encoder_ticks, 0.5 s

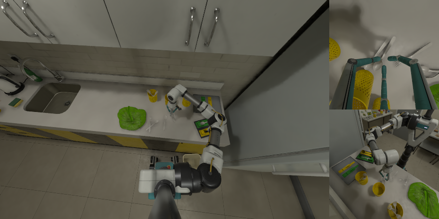R joints 74 30 -69 87 -107 100 125, 557 -71 52, 2 0 -100, -30 95 0, 25, tips 0 -19 200, 17 9 199, -16 9 200. Torso joints 377. Base. Camera 65 -6 1004, 48 0 -88, 0 -100 0
2889,2391,1257,3036,832,3181,3466,25,0,-19,200,17,9,199,-16,9,200,377,0,0,2048

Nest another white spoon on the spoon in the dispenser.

2856,2396,1244,3036,809,3147,3468,21,0,-17,200,15,9,200,-15,9,200,377,0,0,2048
